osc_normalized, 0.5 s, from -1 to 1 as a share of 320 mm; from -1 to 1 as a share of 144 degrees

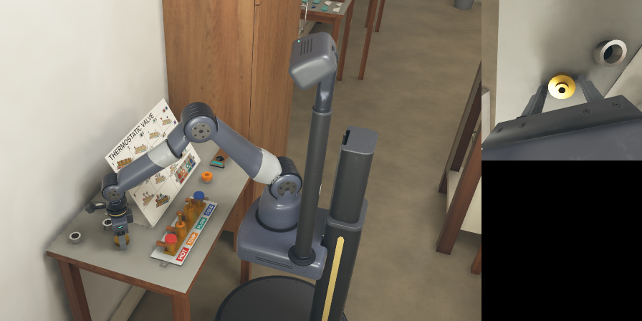R 525 278 15, 0 0 -100, 60 -80 0, 65. Base. Camera -205 1280 1218, 25 -77 -59, -95 -32 3

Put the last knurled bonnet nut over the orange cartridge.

[0.000, 0.000, 0.000, 0.000, 0.000, 0.000, 0.32, 0.000, 0.000, 0.000]
